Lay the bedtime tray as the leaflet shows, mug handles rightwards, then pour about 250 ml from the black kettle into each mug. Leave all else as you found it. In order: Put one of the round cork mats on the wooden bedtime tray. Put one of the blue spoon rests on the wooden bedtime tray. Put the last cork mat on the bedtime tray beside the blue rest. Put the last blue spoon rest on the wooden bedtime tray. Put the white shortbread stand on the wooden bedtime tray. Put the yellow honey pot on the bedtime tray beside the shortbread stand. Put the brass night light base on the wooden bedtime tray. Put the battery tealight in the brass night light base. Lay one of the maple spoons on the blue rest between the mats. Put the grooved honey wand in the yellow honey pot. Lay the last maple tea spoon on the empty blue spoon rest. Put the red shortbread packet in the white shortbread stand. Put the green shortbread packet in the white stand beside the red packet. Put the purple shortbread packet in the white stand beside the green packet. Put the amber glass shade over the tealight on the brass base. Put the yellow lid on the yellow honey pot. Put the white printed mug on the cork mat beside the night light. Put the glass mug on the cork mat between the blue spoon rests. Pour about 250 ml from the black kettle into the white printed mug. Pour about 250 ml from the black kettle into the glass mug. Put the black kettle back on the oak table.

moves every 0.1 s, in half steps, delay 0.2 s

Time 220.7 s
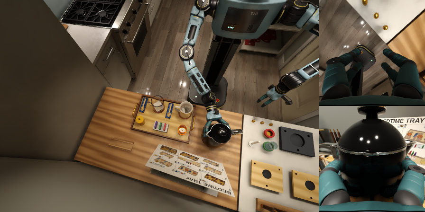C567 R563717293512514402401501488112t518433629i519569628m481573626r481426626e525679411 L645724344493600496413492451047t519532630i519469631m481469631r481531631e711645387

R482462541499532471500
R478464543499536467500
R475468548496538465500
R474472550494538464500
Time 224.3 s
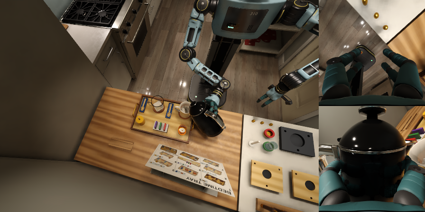C567 R544710322436510424452572549112t518434629i519570628m481575625r481428627e529693421 L645723344493600496413492451047t519532630i519469631m481469631r481531631e711645387

hold
hold
hold
hold
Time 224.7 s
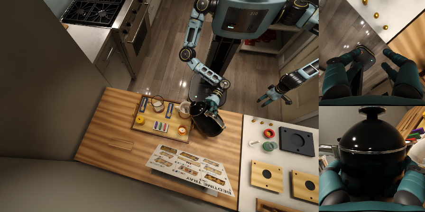C567 R544710322436510424452572549112t518434629i519570628m481575625r481428627e529693421 L645723344493600496413492451047t519532630i519469631m481469631r481531631e711645387

hold
hold
hold
hold
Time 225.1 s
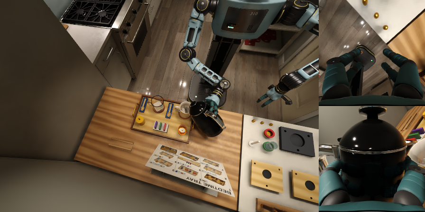C567 R544710322436510424452572549112t518435630i519570628m481575625r481428627e529693421 L645723344493600496413492451047t519532630i519469631m481469631r481531631e711645387

hold
hold
hold
hold
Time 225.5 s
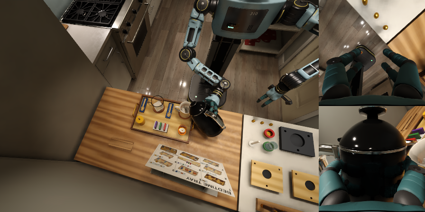C567 R544710322436510424452572549112t518435630i519570628m481575625r481428627e529693421 L645723344493600496413492451047t519532630i519469631m481469631r481531631e711645387

hold
hold
hold
hold
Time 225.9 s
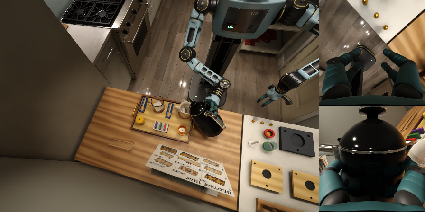C567 R544710322436510424452572549112t518435630i519570628m481575625r481428627e529693421 L645723344493600496413492451047t519532630i519469631m481469631r481531631e711645387

hold
hold
hold
hold
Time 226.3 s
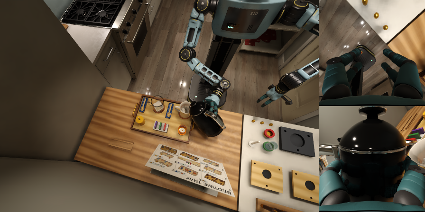C567 R544710322436510424452572549112t518435630i519570628m481575625r481428627e529693421 L645723344493600496413492451047t519532630i519469631m481469631r481531631e711645387

R502486508491500492500
R501484510488500488500
R500484512485500486500
R498486511484500483500
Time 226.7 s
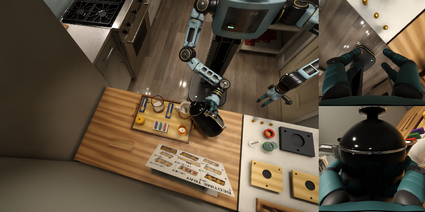C567 R544710322437510423453574548112t518435630i519570628m481575625r481428627e529693421 L645723344493600496413492451047t519532630i519469631m481469631r481531631e711645387

R496486510481500481500
R496486510479500480500
R496486510478500479500
R495486511479500480500
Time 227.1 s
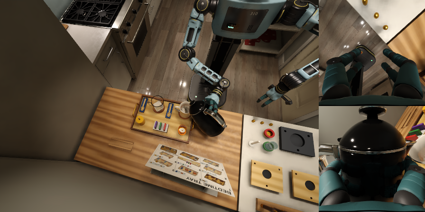C567 R544709323437509423458579544112t518435630i519571628m481575625r481428627e528693422 L645723344493600496413492451047t519532630i519469631m481469631r481531631e711645387

R495484511479500480500
R495484511479500480500
R495484511481500481500
R496486510483500485500
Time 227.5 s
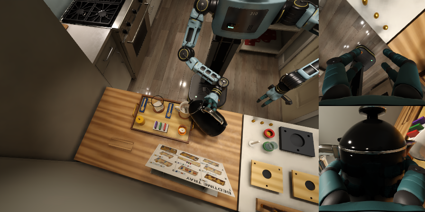C567 R543708324438508422465586536112t518435630i519571628m481575625r481428627e527694424 L645723344493600496413492451047t519532630i519469631m481469631r481531631e711645387

hold
R499488506489500491500
R499488506
hold
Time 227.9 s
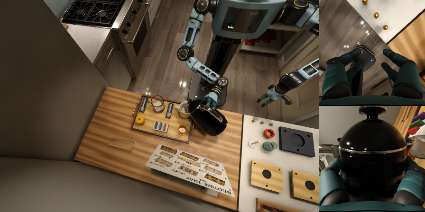C567 R543708324438506421470590531112t518435630i519571628m481575625r481428627e526695425 L645723344493600496413492451047t519532630i519469631m481469631r481531631e711645387

R499488506493500493500
hold
R499488506493500493500
R499490506493500493500
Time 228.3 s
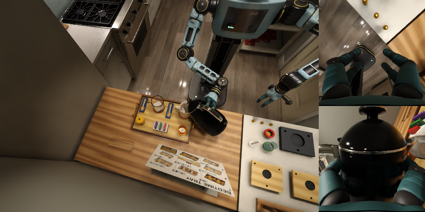C567 R542707324438506421471591530112t518435630i519571628m481575625r481428627e526695425 L645723344493600496413492451047t519532630i519469631m481469631r481531631e711645387

R499490506491500492500
R501490506
hold
R501490506494500491500
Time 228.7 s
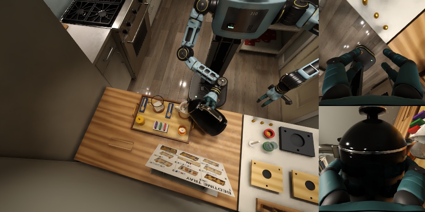C567 R542707324439506421472591529112t518435630i519571628m481575625r481428627e525695425 L645723344493600496413492451047t519532630i519469631m481469631r481531631e711645387

hold
R499488506
R499488506493500493500
hold
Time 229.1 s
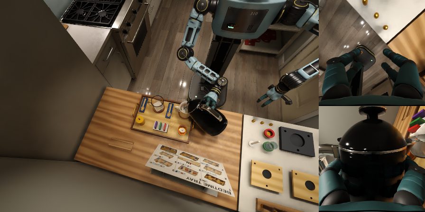C567 R542707325439506421473592529112t518435630i519571628m481575625r481428627e525695425 L645723344493600496413492451047t519532630i519469631m481469631r481531631e711645387

hold
R500490507493500493500
hold
R500490507493500493500
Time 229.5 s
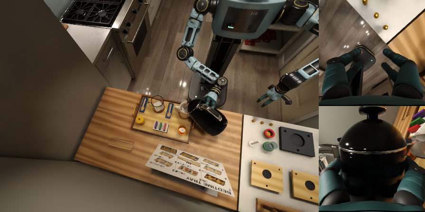C567 R542707325439506421473592528112t518435630i519571628m481575625r481428627e525695426 L645723344493600496413492451047t519532630i519469631m481469631r481531631e711645387

hold
hold
hold
hold
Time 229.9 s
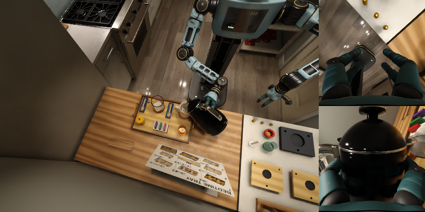C567 R542707325439506421474593527112t518435630i519571628m481575625r481428627e525695426 L645723344493600496413492451047t519532630i519469631m481469631r481531631e711645387

hold
hold
hold
hold
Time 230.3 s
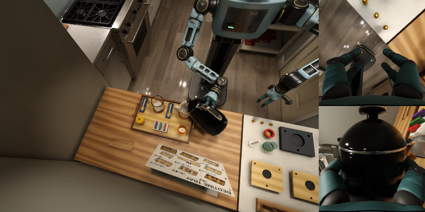C567 R542707325439506421474593527112t518435630i519571628m481575625r481428627e525695426 L645723344493600496413492451047t519532630i519469631m481469631r481531631e711645387

hold
hold
hold
hold
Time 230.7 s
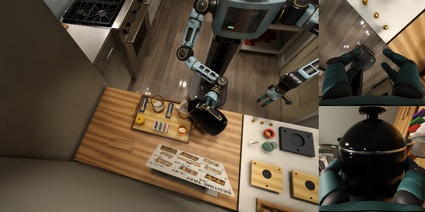C567 R542707325439506421474593527112t518435630i519571628m481575625r481428627e525695426 L645723344493600496413492451047t519532630i519469631m481469631r481531631e711645387

hold
hold
hold
hold
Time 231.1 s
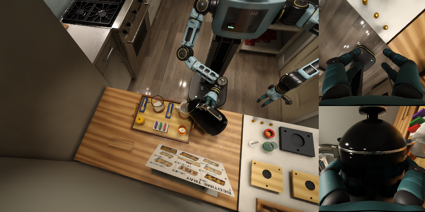C567 R542707325439506421474593527112t518435630i519571628m481575625r481428627e525695426 L645723344493600496413492451047t519532630i519469631m481469631r481531631e711645387

hold
hold
hold
hold
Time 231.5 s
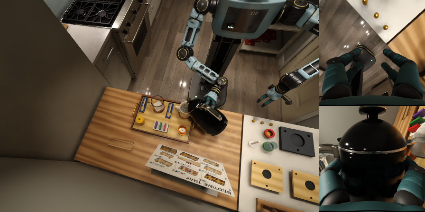C567 R542707325439506421474593527112t518435630i519571628m481575625r481428627e525695426 L645723344493600496413492451047t519532630i519469631m481469631r481531631e711645387

hold
hold
hold
hold
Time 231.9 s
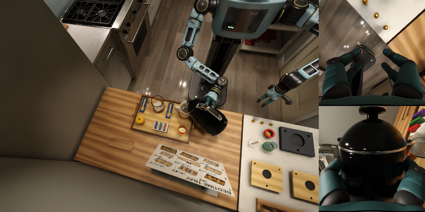C567 R542707325439506421474593527112t518435630i519571628m481575625r481428627e525695426 L645723344493600496413492451047t519532630i519469631m481469631r481531631e711645387

hold
hold
hold
hold
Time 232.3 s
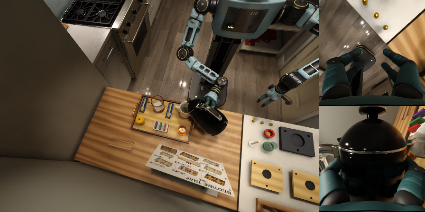C567 R542707325439506421474593527112t518435630i519571628m481575625r481428627e525695426 L645723344493600496413492451047t519532630i519469631m481469631r481531631e711645387

hold
hold
hold
hold
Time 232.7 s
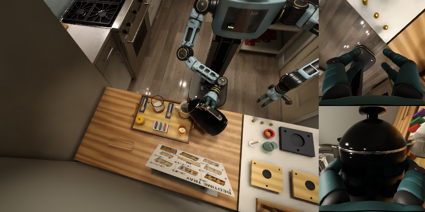C567 R542707325439506421474593527112t518435630i519571628m481575625r481428627e525695426 L645723344493600496413492451047t519532630i519469631m481469631r481531631e711645387

R501492503498500499500
R504494500502500504500
R507498497509500508500
R509500496515500514500
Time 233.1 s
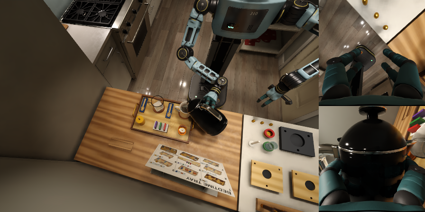C567 R542707325439506421472592529112t518435630i519571628m481575625r481428627e525695425 L645723344493600496413492451047t519532630i519469631m481469631r481531631e711645387

R509500496521500520500
R509500496522500521500
R506498499515500514500
R503494502
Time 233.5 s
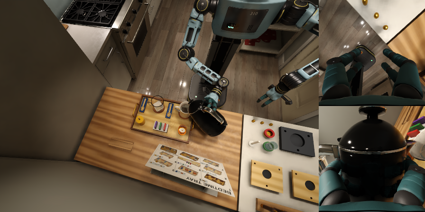C567 R544708323438508422461583540112t518435630i519571628m481575625r481428627e527694423 L645723344493600496413492451047t519532630i519469631m481469631r481531631e711645387

hold
hold
hold
hold
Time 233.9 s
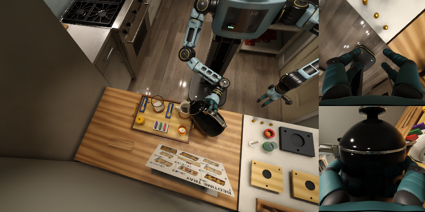C567 R544709323437509423457579544112t518435630i519571628m481575625r481428627e528694422 L645723344493600496413492451047t519532630i519469631m481469631r481531631e711645387

hold
hold
hold
hold
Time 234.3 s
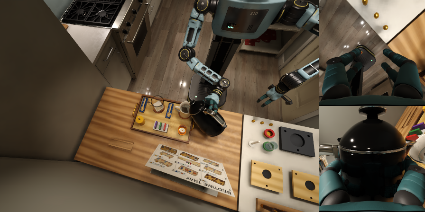C567 R544709323437509423458579544112t518435630i519571628m481575625r481428627e528694422 L645723344493600496413492451047t519532630i519469631m481469631r481531631e711645387

hold
hold
hold
hold
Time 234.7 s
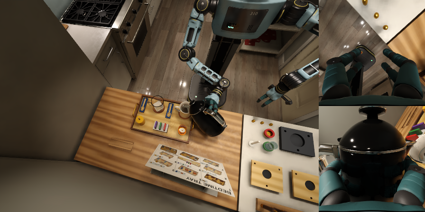C567 R544709323437509423458579544112t518435630i519571628m481575625r481428627e528694422 L645723344493600496413492451047t519532630i519469631m481469631r481531631e711645387

hold
hold
hold
hold
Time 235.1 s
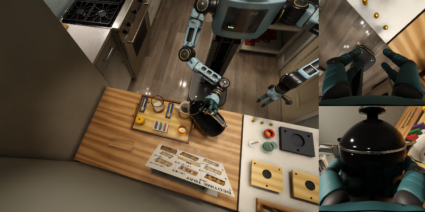C567 R544709323437509423458579544112t518435630i519571628m481575625r481428627e528694422 L645723344493600496413492451047t519532630i519469631m481469631r481531631e711645387

hold
R490474505496502495500
R477456507496506495500
R457432509493512496500
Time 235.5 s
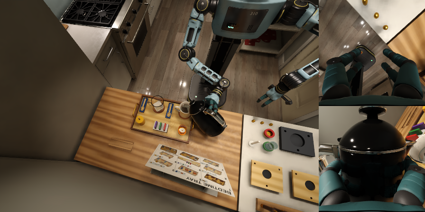C567 R544709323437509423458579544112t518435630i519571628m481575625r481428627e528693422 L645723344493600496413492451047t519532630i519469631m481469631r481531631e711645387

R442416511493516496500
R424404512494520494500
R412402514494524494500
R396420513494528494500
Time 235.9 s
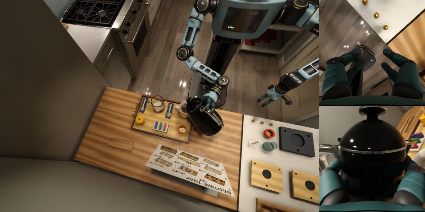C567 R535698324431509428461579547112t518435630i519571628m481575625r481428627e523691422 L645723344493600496413492451047t519532630i519469631m481469631r481531631e711645387

R383444515493530496500
R373468515495532497500
R372484517493534496500
R383502517493530496500
